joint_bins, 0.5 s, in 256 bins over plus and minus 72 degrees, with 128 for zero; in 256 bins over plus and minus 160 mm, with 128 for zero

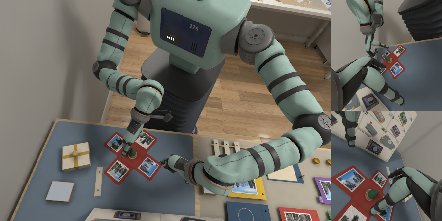R joints 50 8 -49 102 54 -134 117, 459 36 880, 0 0 -100, 100 -10 0, 60, tips 12 -10 103, 13 89 104, 5 37 66. L joints 65 67 -62 95 136 -74 -43, 474 203 911, 0 0 -100, 9 100 0, 60, tips 13 11 103, 13 -88 104, 5 -36 63. Torso joints 246. Base. Camera 719 220 1528, -56 -20 -80, -49 86 13

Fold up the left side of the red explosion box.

126 128 126 135 138 116 139 192 128 128 128 128 128 128 128 128 128 126 125 127 128 124 132 127 160 128 122 129 128 135 126 128 128 128 128 128 128 128
